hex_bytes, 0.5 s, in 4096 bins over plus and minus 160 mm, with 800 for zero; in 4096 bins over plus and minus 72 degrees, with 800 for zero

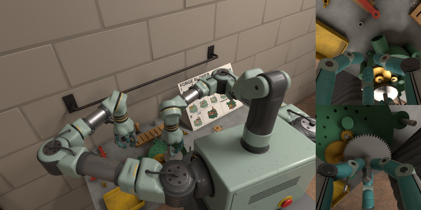R -1 725 622, 0 100 0, 65 0 -76, 11, tips 0 -15 146, 11 5 146, -11 6 146. L -204 678 646, 0 100 1, -11 -1 99, 19, tips 0 17 146, 15 -9 147, -15 -9 146. Base. Camera 876, -6 59 81, 100 10 0

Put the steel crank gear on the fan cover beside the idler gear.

8017FD8A37F080780EFFF800800800800800800800800800800800800800800800DD3800800800800800800800800800800800800
